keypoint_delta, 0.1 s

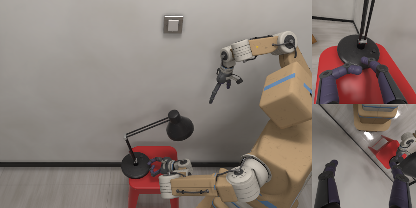R 332 898 954, 0 100 0, -70 0 -72, 126, tips 0 -74 146, 0 74 147. L -7 1284 793, -75 52 40, 29 -28 91, 0, tips 0 0 146, 0 -11 108. Camera 1803, 2 72 70, 100 -2 0

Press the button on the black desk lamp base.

R500500500500501501500500501 L502503523494499491495498490t500500501i500499501
